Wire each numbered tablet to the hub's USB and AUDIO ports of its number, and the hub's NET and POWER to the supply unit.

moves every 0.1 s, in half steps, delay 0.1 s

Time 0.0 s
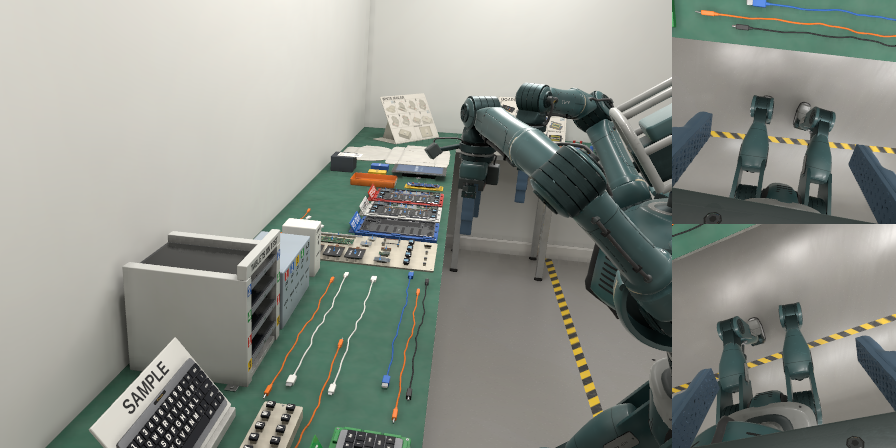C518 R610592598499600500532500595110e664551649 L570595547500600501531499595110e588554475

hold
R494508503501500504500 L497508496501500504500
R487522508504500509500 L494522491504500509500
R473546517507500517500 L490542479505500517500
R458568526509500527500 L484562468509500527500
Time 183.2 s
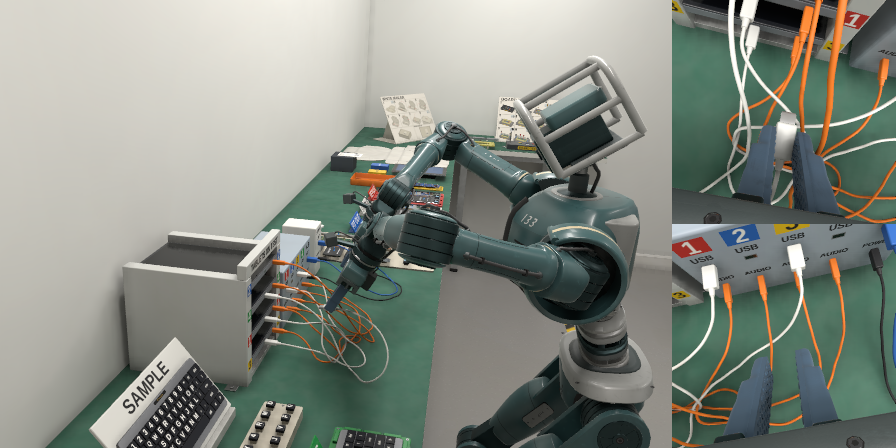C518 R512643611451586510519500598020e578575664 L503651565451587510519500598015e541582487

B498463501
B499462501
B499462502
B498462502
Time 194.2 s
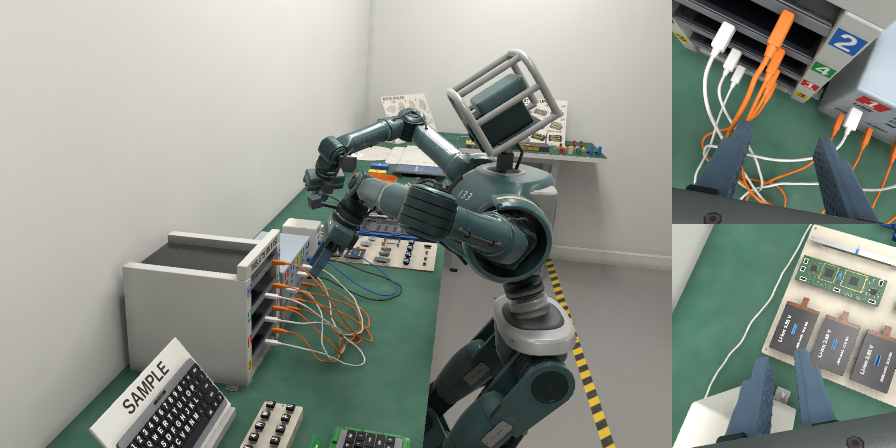C518 R492635711483587547594500535018e561576729 L493634574450587498495500600050e544577505

R499498610500530500500 L514496463500490500500
R499498610502530500500 L514496465500490500500
R500504604502528500500 L516494465498490500500
R500516600502528502500 L514494465498490500500
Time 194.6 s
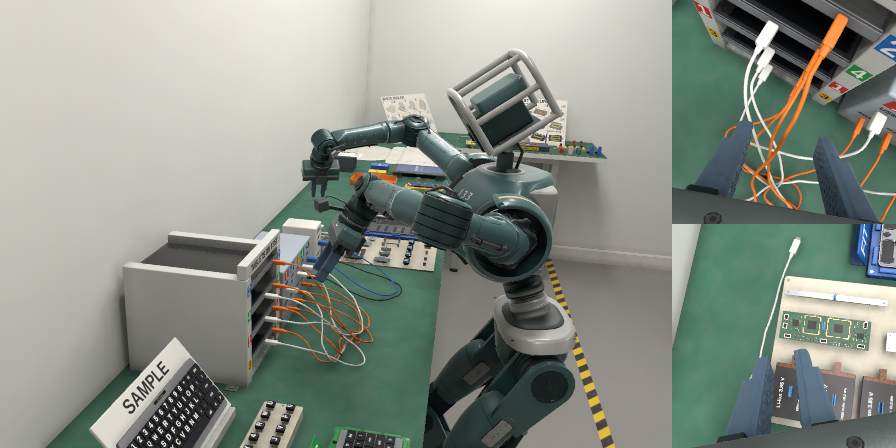C518 R491634735494587549599500513018e564582734 L496633566450587494488500599050e549579499

R498536592502528502500 L514496467500492500500
R500552581500528500500e482536501 L513496469500492500500
R499566575500526500500 L512496474500492500500
R501574573502526500500 L510498478500494500500
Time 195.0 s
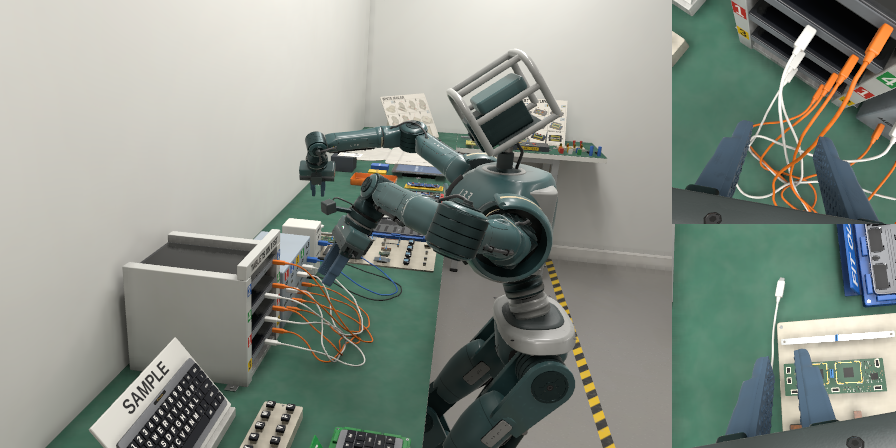C518 R491641756505587549600500491018e563587735 L500632559451586490481500598050e554581494

R498576569502528502500 L509498480500494500500
R498576567500528502500 L507498481
R499572561500524502500 L505498485500496500500
R497560553500520502500 L504498489500496500500
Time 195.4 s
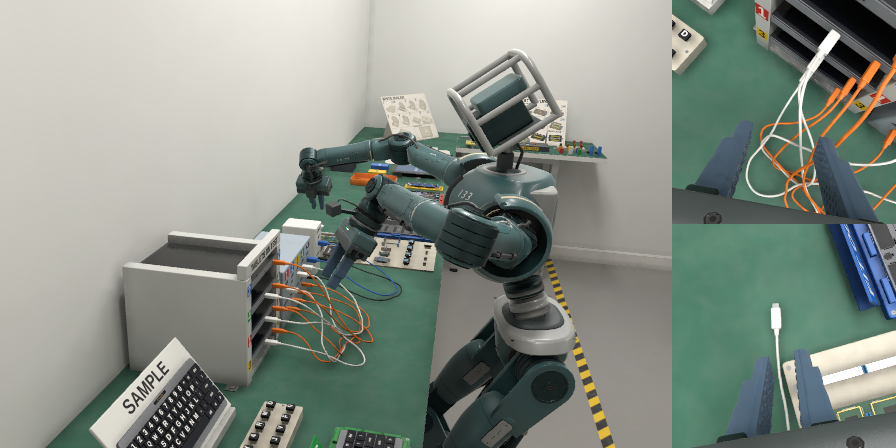C518 R491658772516587547595499470018e555597732 L502632554451586489477500597050e558583491

R497542537500514502500 L503498493e508494499
R498526523502508500500 L501498496
R498512511 L502500498
hold
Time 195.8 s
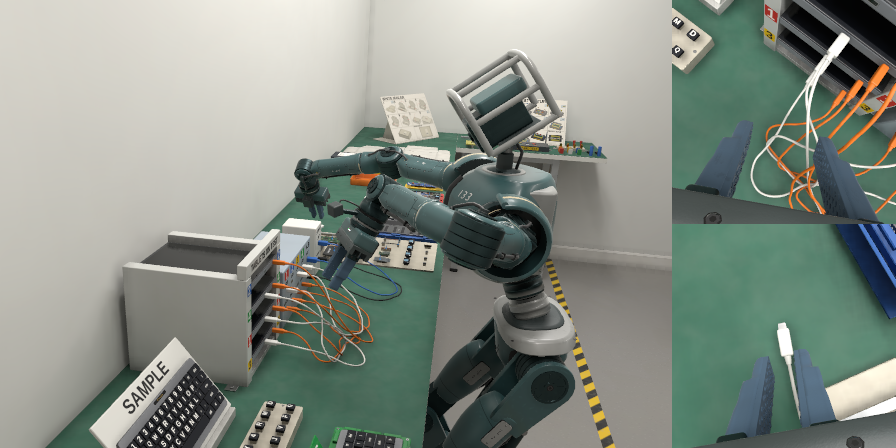C518 R491668781521587545591500459018e547606726 L502631552451586488475500597050e560583491

hold
hold
hold
hold
R503508506500502500500
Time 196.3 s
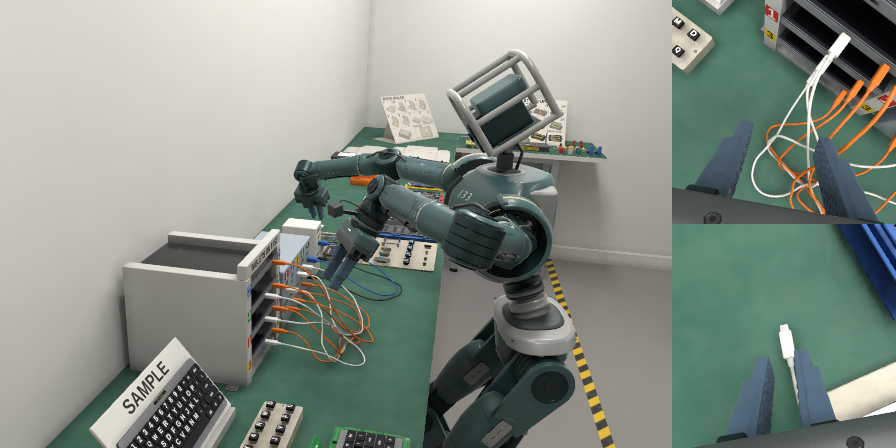C518 R491669781521586546591500459018e546607725 L502631552451586488475500597050e560583490

R508516513
R511524516498502502500
R511530516
R508532511
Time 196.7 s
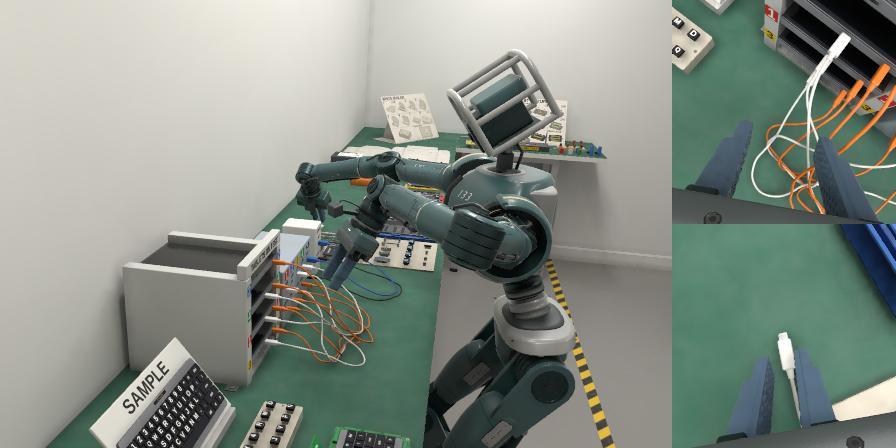C518 R493673784521587545590500457018e546609725 L502631552451586488475500597050e560583490

R501528506
R500520502
R500512498
R500506500
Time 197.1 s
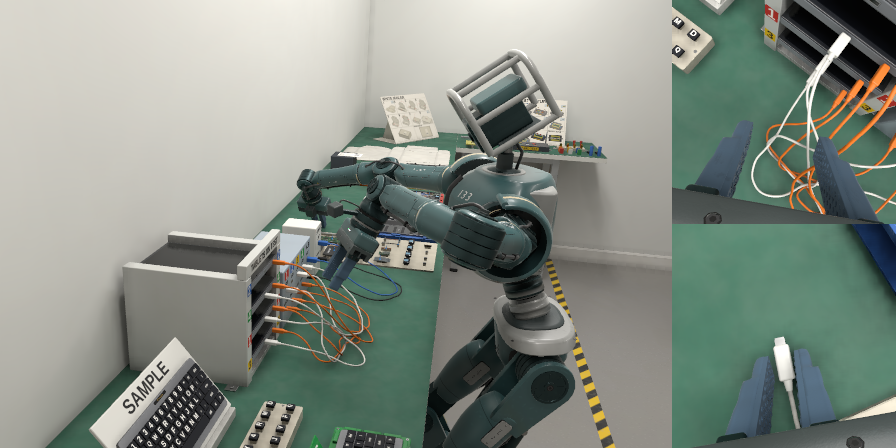C518 R494678785521587545590500457018e545613724 L502631552451587488475500597050e560583490

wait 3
R500502500
hold
R500504500
hold
hold
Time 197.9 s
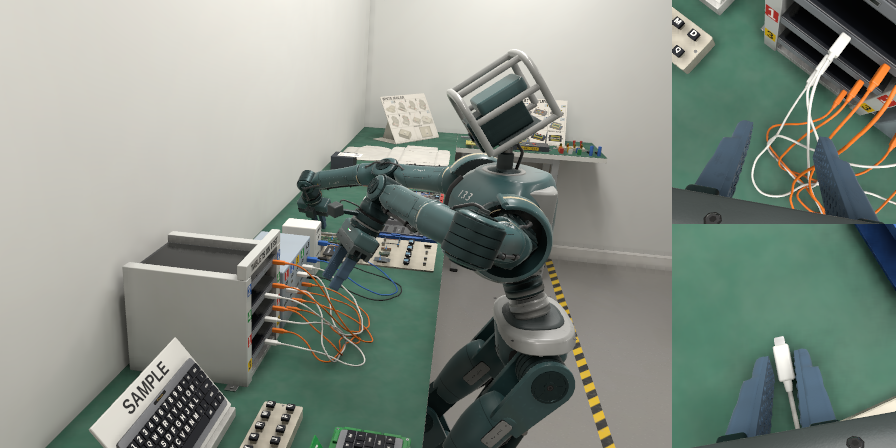C518 R494679785521587545590501457018e545614723 L502631552451586488475500597050e560583490

R500504500500500500482
hold
hold
hold
hold
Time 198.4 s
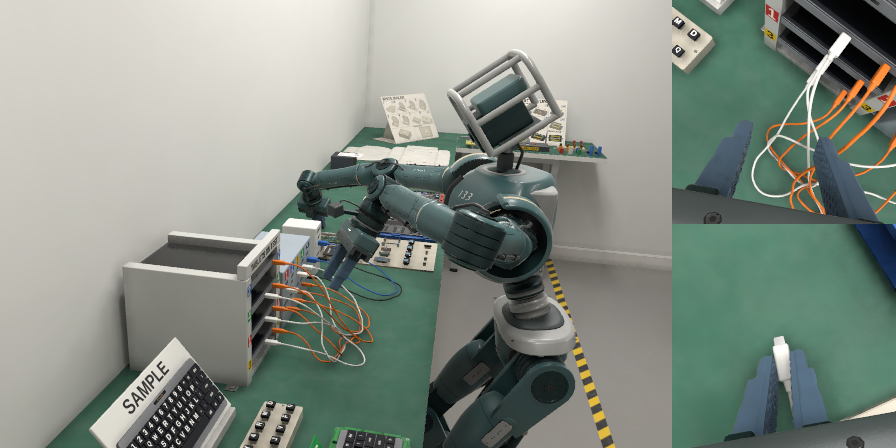C518 R494679785521587545590501457011e545614723 L502631552451586488475500597050e560583490

hold
R498500500
R498496498500498500500
R495484497502496500500
R495470497504496501500
R491458496504494501500
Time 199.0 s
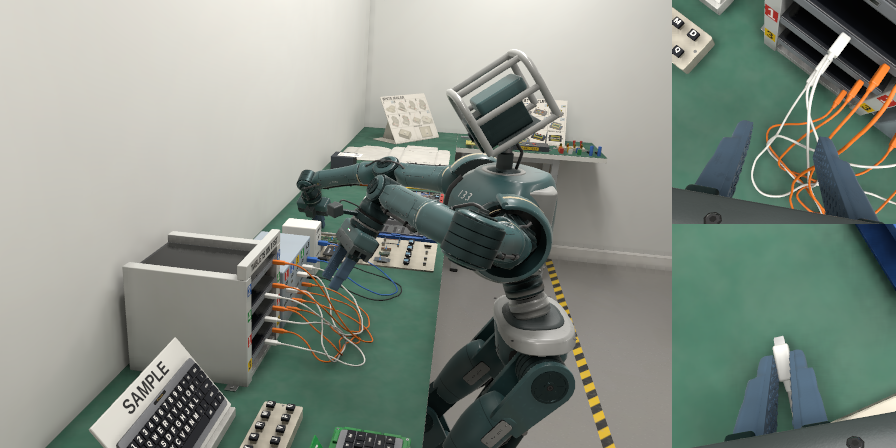C518 R493677785520586546591501458011e546612724 L502631552451587488475500597050e560583491

R489448494504492501500
R486436490506490501500
R486424490509488503500
R483414487511486502500
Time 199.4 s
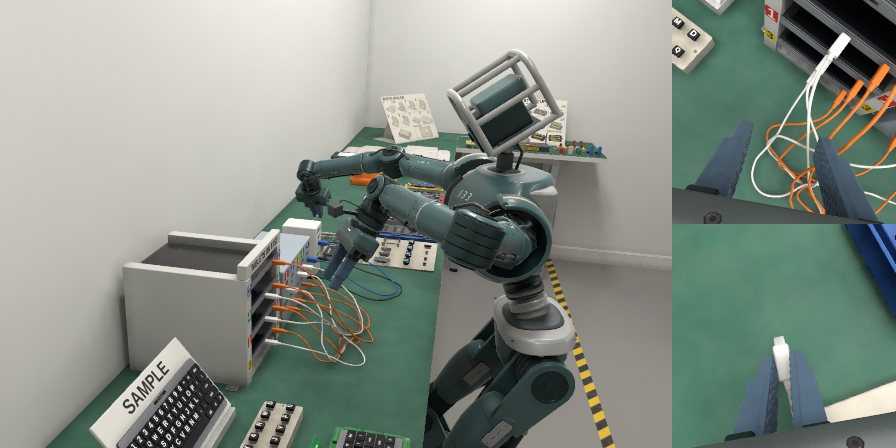C518 R491666783516585551593503464011e550604729 L502631552451586488475500597050e560583490

R481406483513482502500
R478398482513480504500
R480394479513480504500
R482394477515478503500
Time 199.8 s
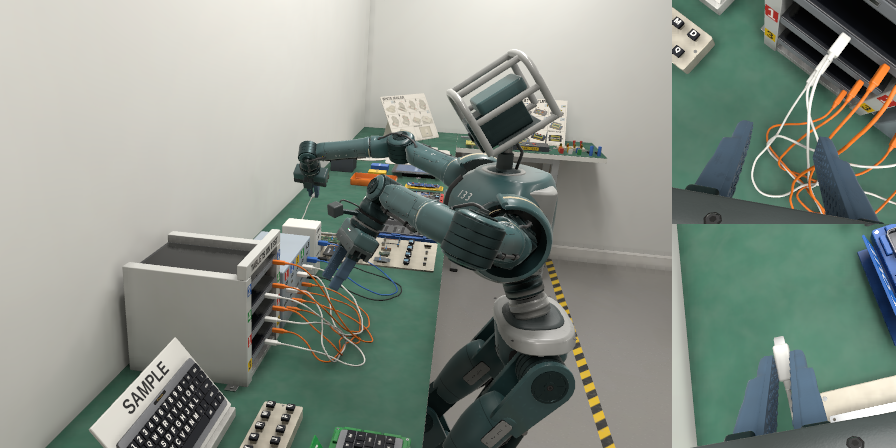C518 R486645780507580560597509478011e556593732 L502631552451587488475500597050e560583491

R479394475517476503500
R481394475517476503500
R481394473517476503500
R483396471517474505500
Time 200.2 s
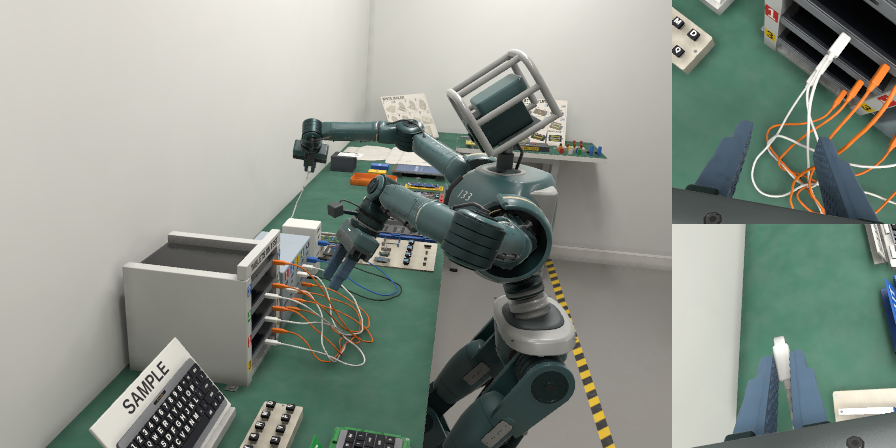C518 R482621774493572569599513497011e561584733 L502631552451587488475500597050e560583491

R482396469517472505500
R482394469517472505500
R482394467517474505500
R481394465517474505500
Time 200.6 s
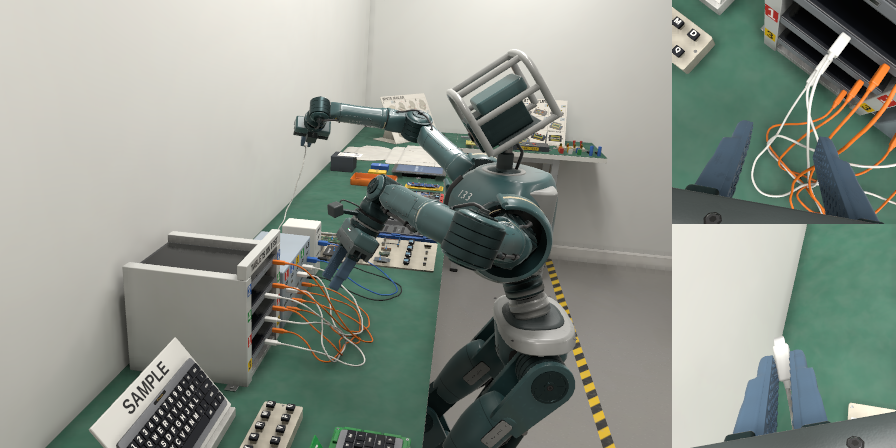C518 R479598767475562574597516519011e566577733 L502631552451586488475500597050e560583491

R481394465517472505500
R482394467519472505500
R482394467519474505500
R481394465517474505500
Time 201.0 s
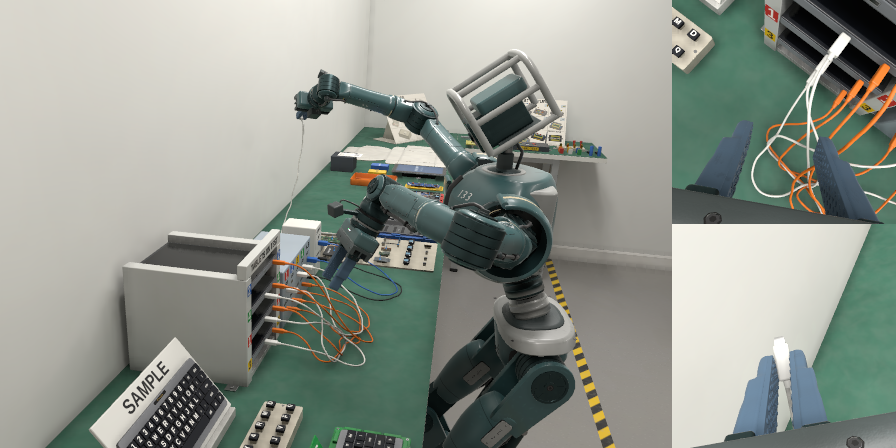C518 R475575760457550575590515541011e568570731 L502631552451586488475500597050e560583491

R481394465517472505500
R481394465519472505500
R483394462519472505500
R487396462517474505500
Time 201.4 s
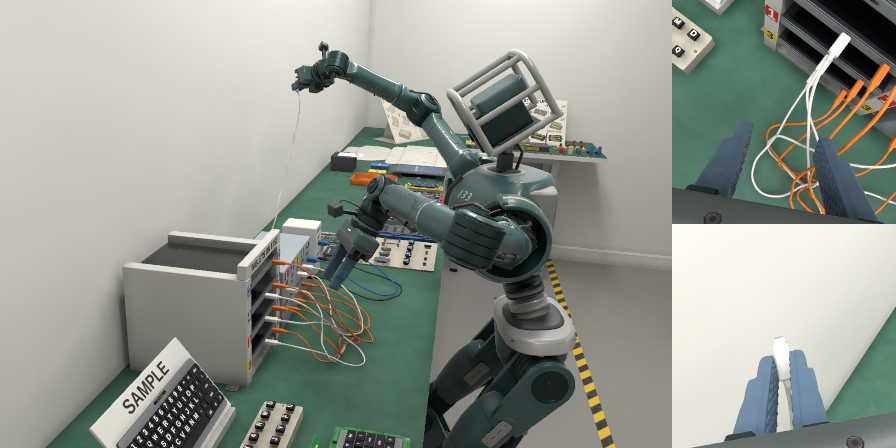C518 R471551752441539571579511560011e569564727 L502631552451586488475500597050e560583491

R493402461515476505500
R503414459515478505500e511470482
R515424457513480504500
R526436453511484502500
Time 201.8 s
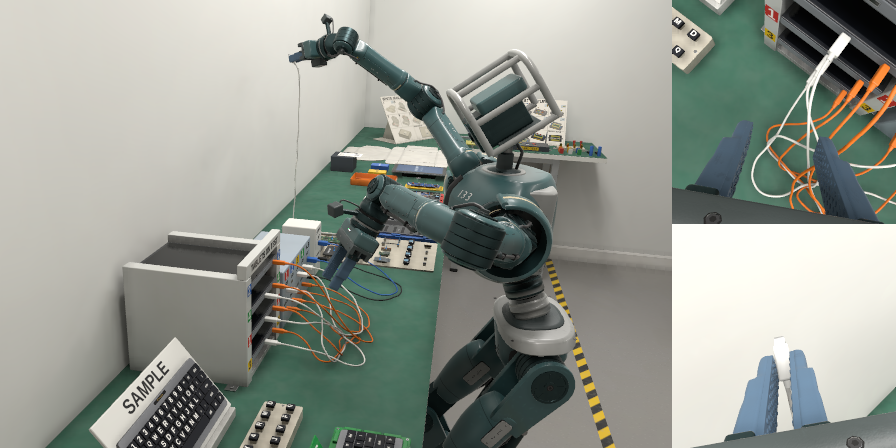C518 R470530743427528562566506575011e569558722 L502631552451586488475500597050e560583491

R538448452509486503500
R550460450506490501500
R562470448504492501500
R571482445
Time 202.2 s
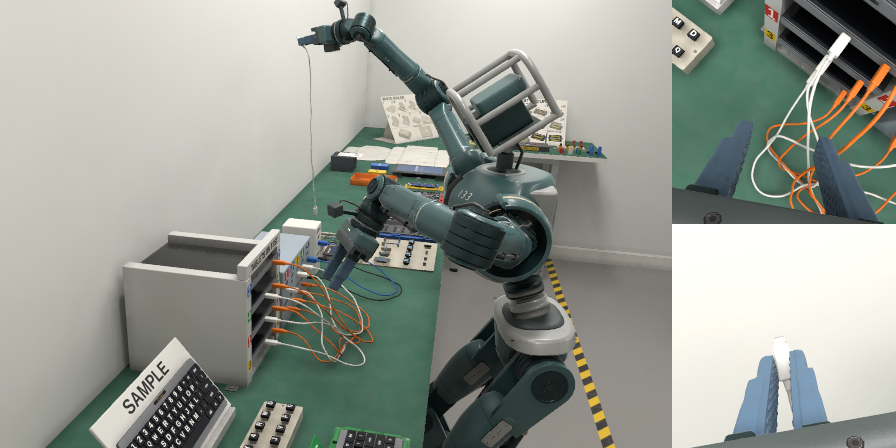C518 R478517733420522556557501582011e575554722 L502631552451587488475500597050e560583490

R579494443500498498500e522510518
R582498447e511514518
R577500454
R568500457
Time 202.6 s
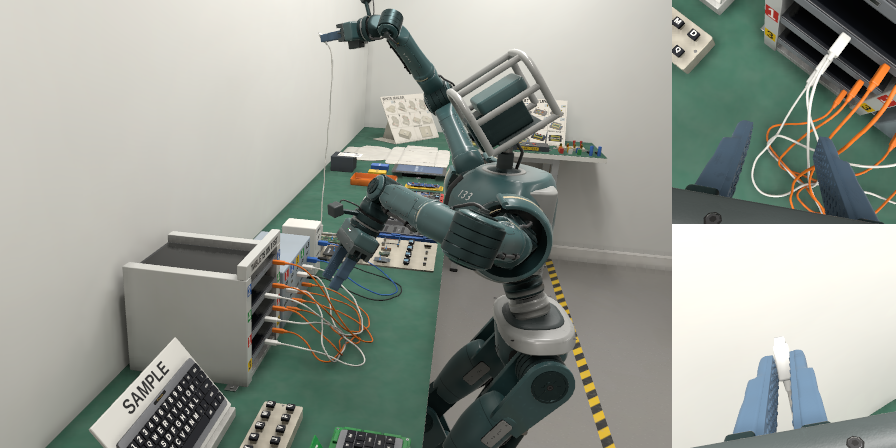C518 R495515720419522554555500583011e581555725 L502631552451587488475500597050e560583490

R558500461
R547502469
R539500477
R527500483
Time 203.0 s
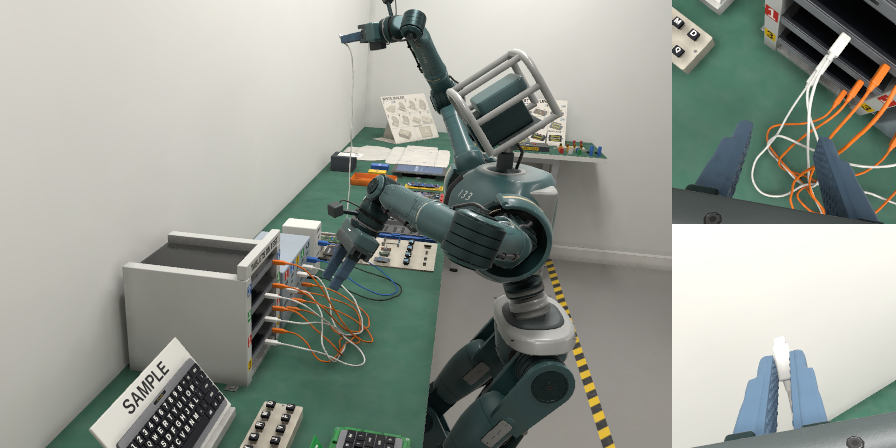C518 R509515712419522554556500583011e585554726 L502631552451587488475500597050e560583490

R516500487
R509500492
hold
hold
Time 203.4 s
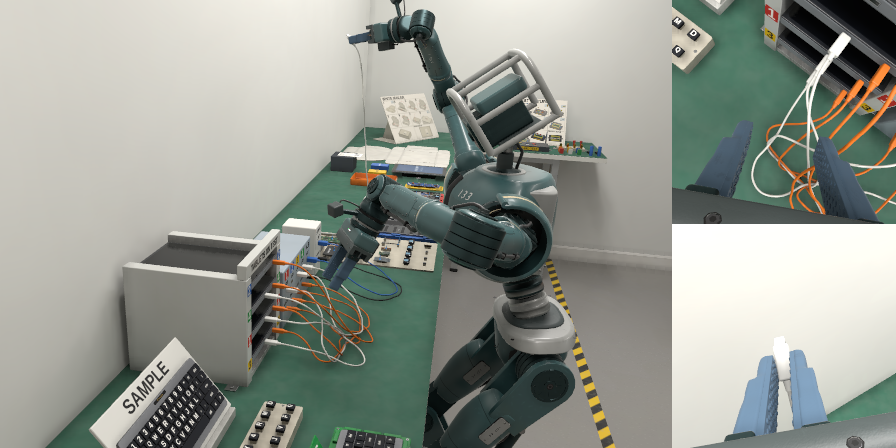C518 R513515709419522554556500583011e587554726 L502631552451587488475500597050e560583490

hold
B496500498
B486502493
L502498500 B471505485
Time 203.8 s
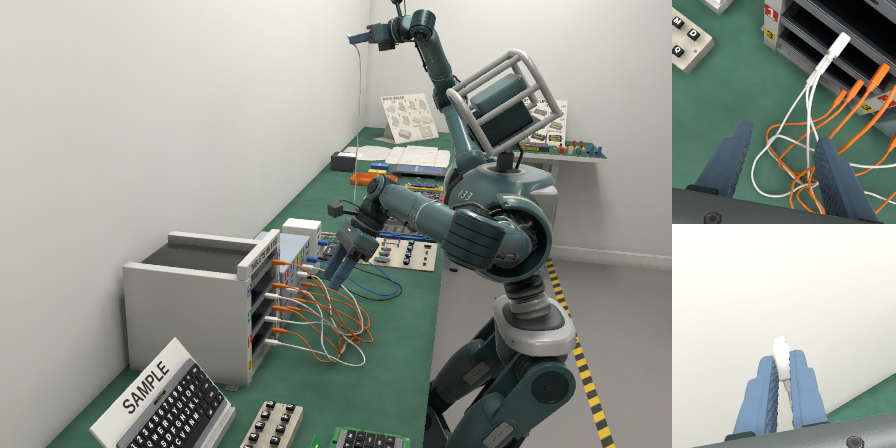C518 R513515709419522554556500583011e587554726 L502631552451587488476500597050e560583491

B458508477
B450509472
B447509471
B450509473
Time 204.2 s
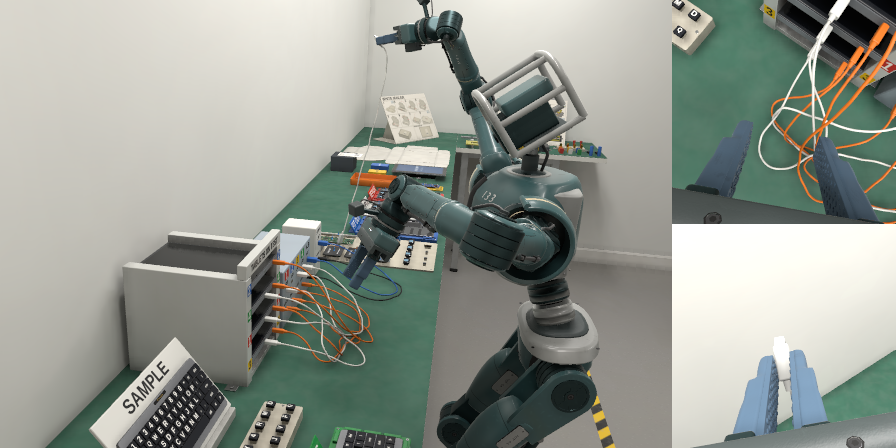C518 R536515711423522559561500579011e611554723 L515631555451587491482500598050e569583490

B459507478
B473505485
B489502494
hold
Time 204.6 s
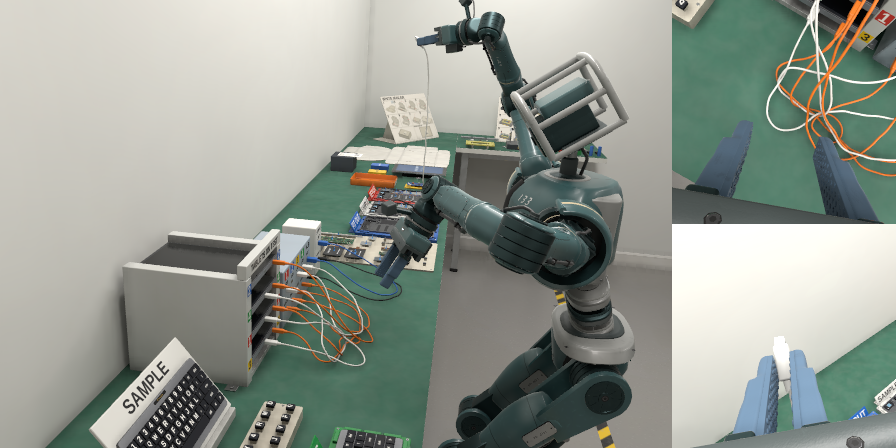C518 R562515711427522564566500575011e636554718 L530631557450586494489500599050e578583488

hold
hold
hold
hold
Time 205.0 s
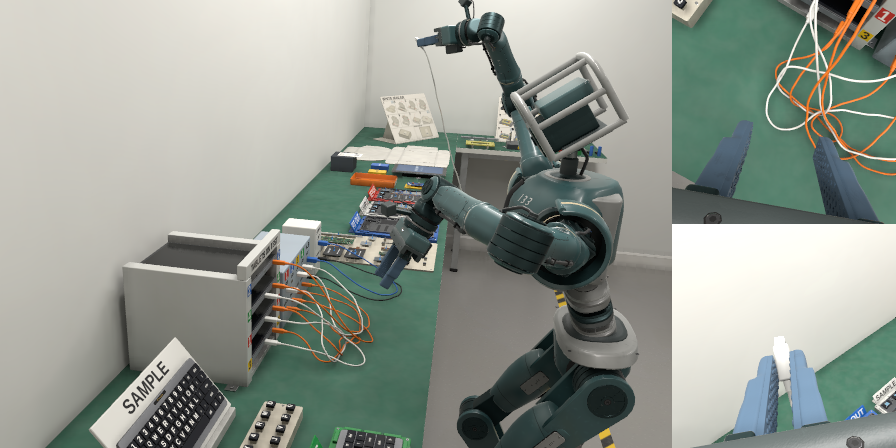C518 R561515711427522565566500575011e636554718 L529631557450586494489500599050e578583488

hold
hold
hold
hold
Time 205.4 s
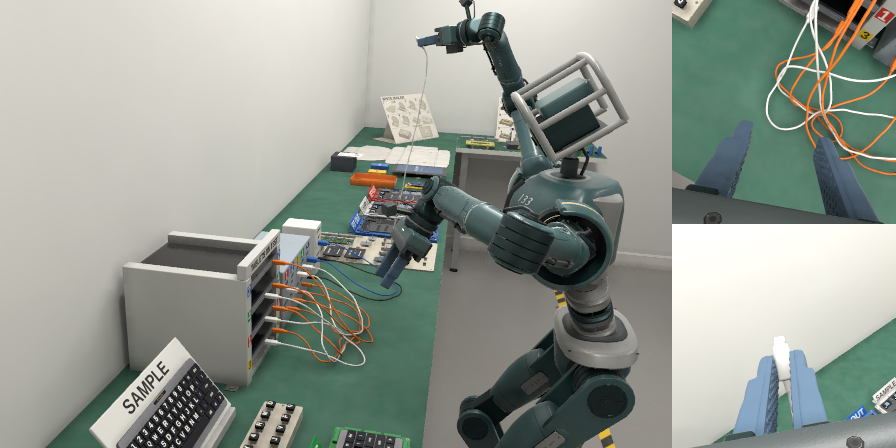C518 R561515711427522564566500575011e637554718 L530631557450586494489500599050e578583488

hold
hold
hold
hold
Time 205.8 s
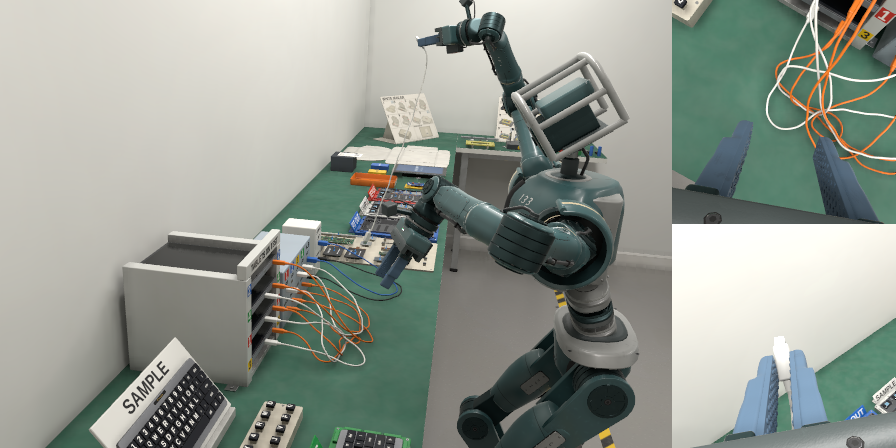C518 R561515711427522564566500575011e637554718 L530631557450586494489500599050e579583488

hold
hold
R499500496
R499500492
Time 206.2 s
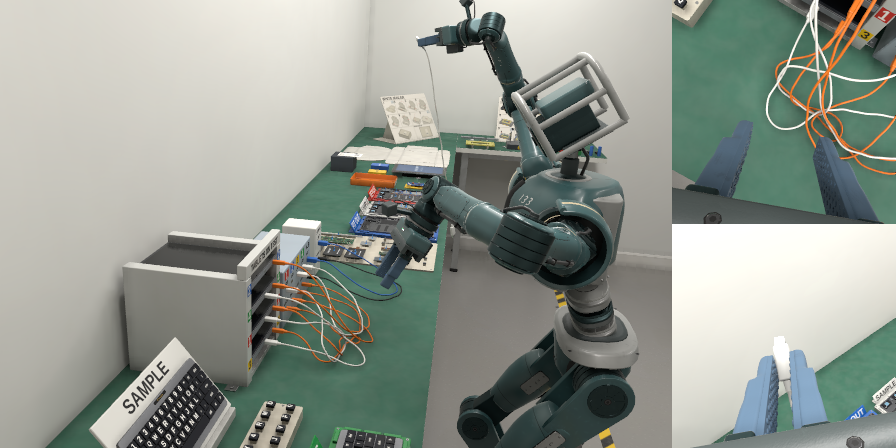C518 R561515711427522564566500575011e637554718 L530631557450586494489500599050e579583488

R497500484
R496500476
R494500469
R491500461500498500500
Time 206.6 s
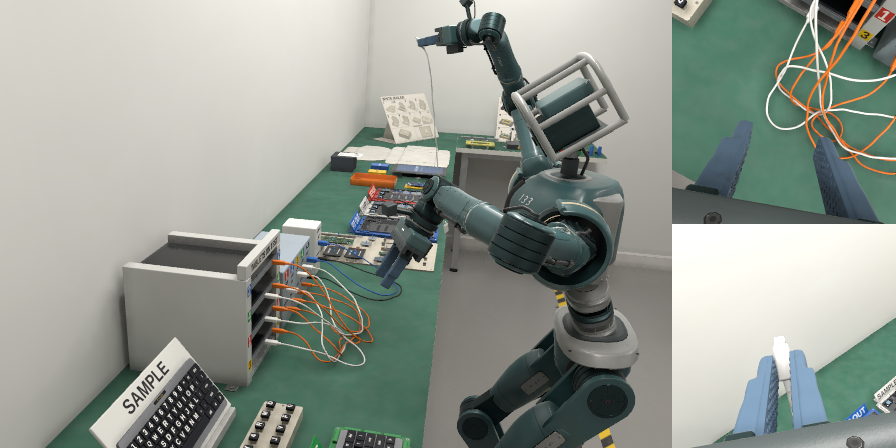C518 R561515708427522564566500575011e636552717 L530631557450586494489500599050e579583488

R490500453
R488500445
R487500437500498498500
R488500431
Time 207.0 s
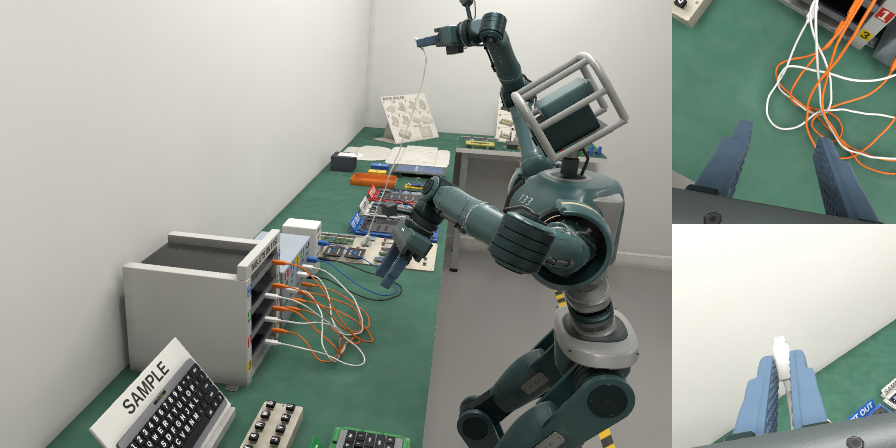C518 R559515698426522564565500576011e633548712 L530631557450586494489500599050e578583488

R486500421
R482500414500498500500
R481500406
R480500402500498500500
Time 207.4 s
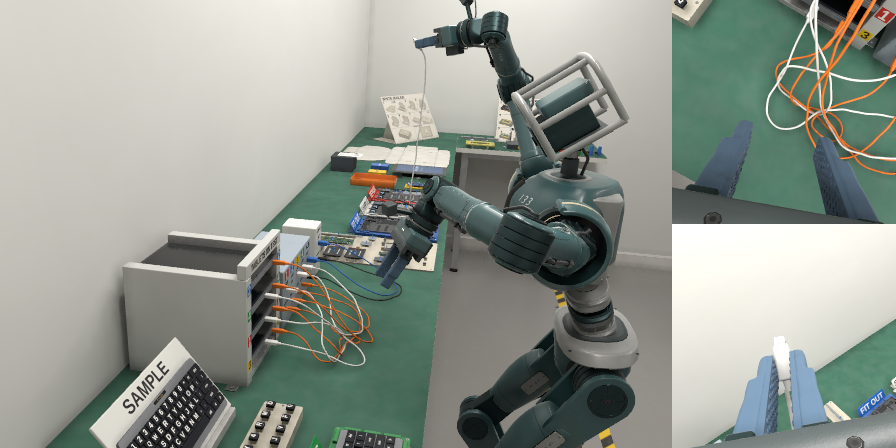C518 R556515681426523563565500576011e627542702 L530631557450586494489500599050e578583488

R480500400500496500500
R480500400
R481500404500498500500
R482500412500498500500
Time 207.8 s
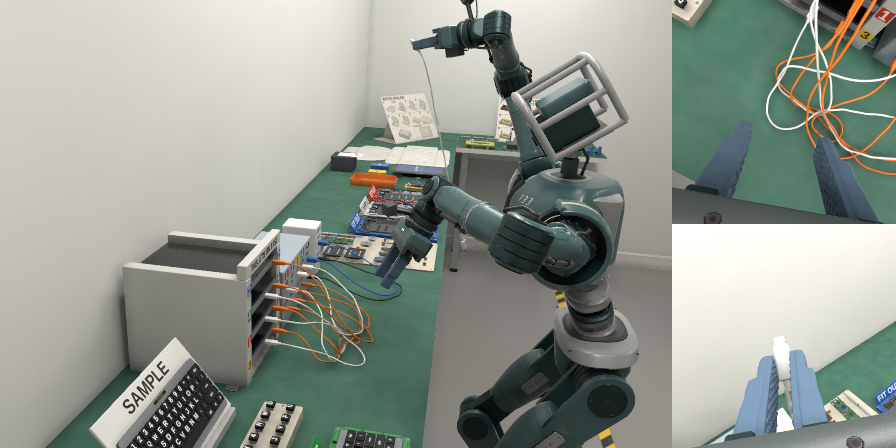C518 R552515659425523561563500578011e621536686 L530631557450586494489500599050e578583488

R485500419
R487500427500496500500
R488500435
R488500443
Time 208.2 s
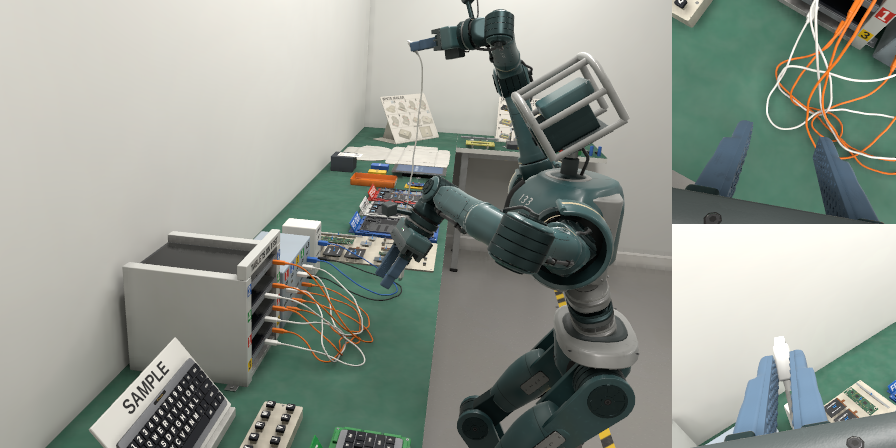C518 R548515640424524560562500578011e616534670 L530631557450586494489500599050e578583488

R490500453
R493500459500498500500
R494500467
R495500474
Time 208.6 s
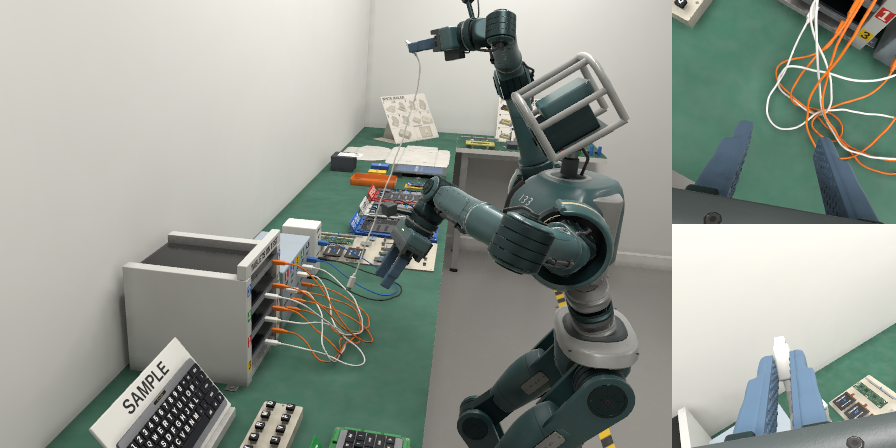C518 R546515629423524559561500579011e614534659 L530631557450586494489500599050e578583488

R497500484
R498500490
R497506496 L500500500500498500500
R498516500500502500500 L500502500500496500478
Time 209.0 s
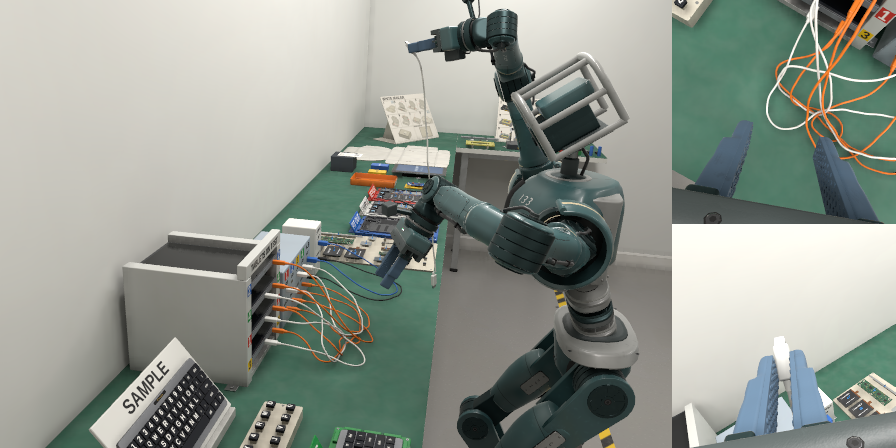C518 R545515625423524559561500579011e613535655 L530631557450586494489500599050e578583488

R497532505500504500500 L500506502500492500500
R496544509498506500500 L502506502500490500500
R491552516498510498500 L502508502500486500500
R488556523497510496500 L502510502500482500500
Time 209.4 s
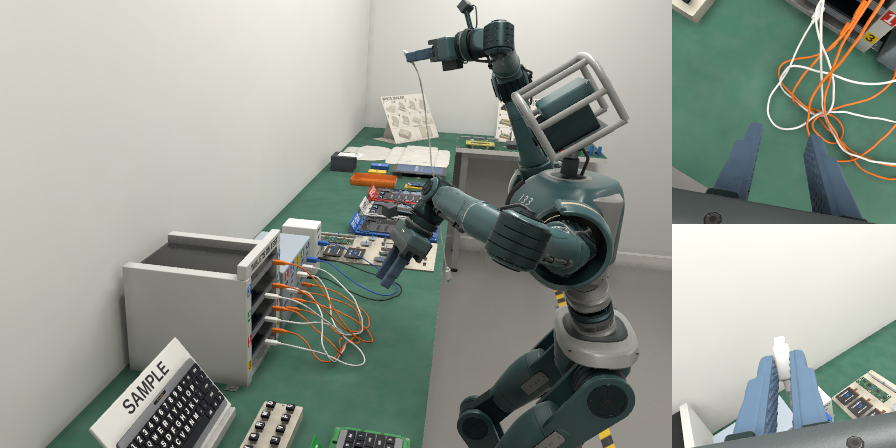C518 R545521626424524561563500578011e612535657 L530632557451587492483500599030e577582489

R482554534497512496500e492504522 L502512502500478500500
R476548547495514497500e500500522 L505514503500478500500
R473544556495514495500e497502527 L505514503500478500500
R472542560493512493500e495504527 L505514503500476500500
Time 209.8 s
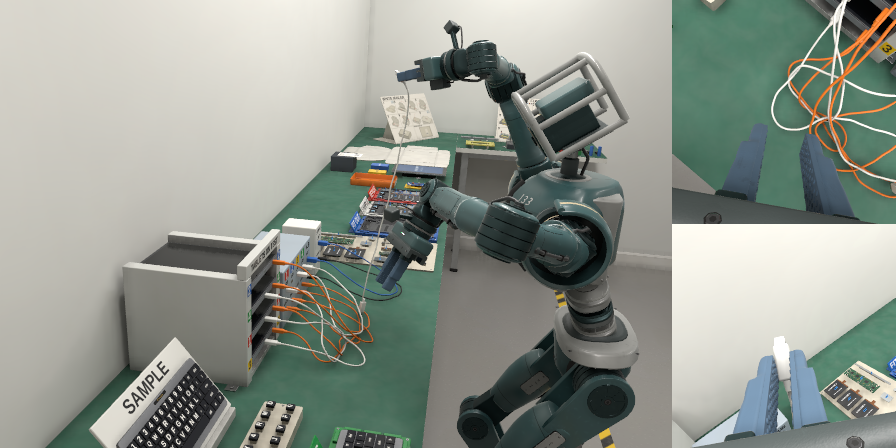C518 R540533633431527567570500571011e610536662 L531635558452587484468500595028e573580493

R473544562493514493500e497504527 L505514503500476500500
R477544565493516493500e491506530 L507512503500476500500
R486550572491518494500e498504533 L505512503500476500500
R496556580486522492500e504504536 L505514503500478500500
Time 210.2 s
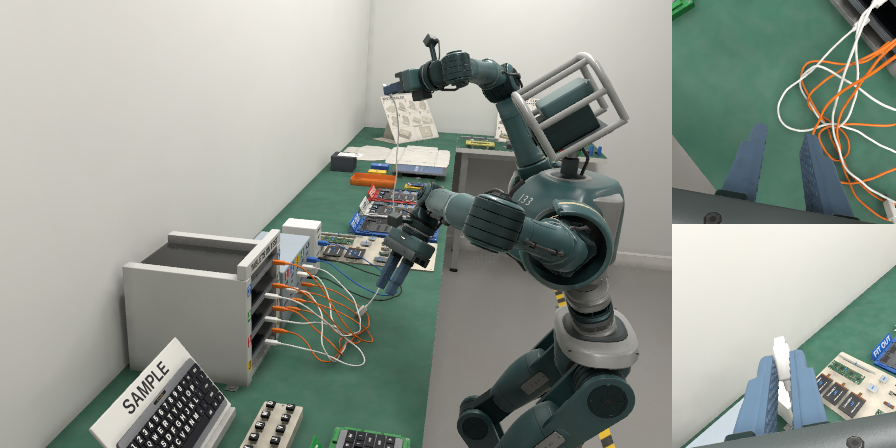C518 R535543647440534573577500563011e608537668 L532638558456587476452500588028e569578499

R505558584486524490500e500508543 L505514505500478500500
R510560588484526491500e502508544 L507512503500476500500
R512564589484528493500e509506541 L505514503500476500500
R518564586484528493500e506510546 L505514505500478500500
